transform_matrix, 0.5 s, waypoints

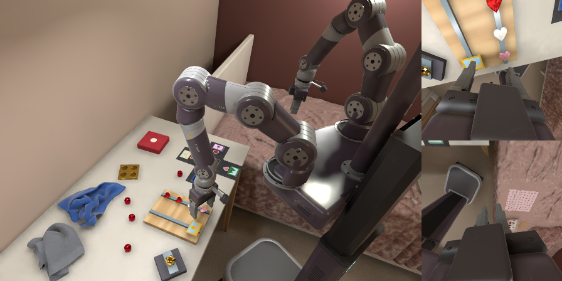R 345 -238 1036, 0 0 -100, 66 -75 0, 20. L 245 335 845, 0 -1 -100, 9 -100 1, 70. Base. Camera -216 736 1676, 58 -51 -63, -60 -79 9
right matrix: 0.748 0.664 -0.003 0.345 0.664 -0.748 0.002 -0.238 -0.001 -0.004 -1.000 1.036; gripper: 0.020
left matrix: 0.996 0.085 0.004 0.245 0.085 -0.996 -0.012 0.335 0.003 0.012 -1.000 0.845; gripper: 0.070
base: 0.000 0.000 0.000

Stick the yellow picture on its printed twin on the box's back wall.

right matrix: 0.748 0.664 -0.003 0.345 0.664 -0.748 0.001 -0.238 -0.002 -0.003 -1.000 1.036
left matrix: 0.856 0.517 0.000 0.221 0.517 -0.856 -0.001 0.383 0.000 0.001 -1.000 0.827
